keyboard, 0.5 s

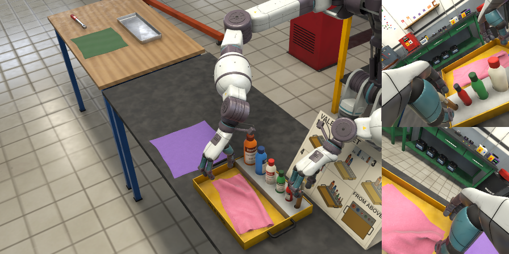R 3 1190 1202, 10 99 4, -87 10 -49, 66, tips 21 15 153, 30 101 155, 6 101 155. L 285 1164 1058, -14 99 -6, 83 15 54, 40, tips 21 -28 153, 30 -88 154, 6 -88 154. Base. Camera 1288, -6 63 78, 100 9 0

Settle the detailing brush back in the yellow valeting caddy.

L> a1 r1 x9 thumb 0 -5 0 index 0 5 0 middle 0 6 0
